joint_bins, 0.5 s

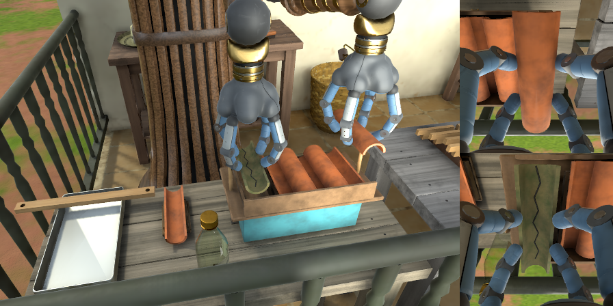R joints -76 53 98 72 -55 -68 -49, 625 96 199, 8 0 -100, 71 70 6, 58, tips 0 -39 178, 39 4 178, 3 39 178, -40 -4 178. L joints 18 7 -7 94 2 -97 -56, 610 349 222, 9 0 -100, -70 71 -6, 68, tips 0 44 179, 44 0 178, 1 -44 178, -43 1 178. Torso joints 624. Camera 1202 -33 655, -79 12 -60, 17 99 -3

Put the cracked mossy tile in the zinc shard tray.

129 125 130 164 129 107 98 54 128 130 127 125 128 127 128 125 127 131 128 127 128 128 128 128 128 128 128 69 128 128 128 128 128 128 128 128 128 128 128 128 127
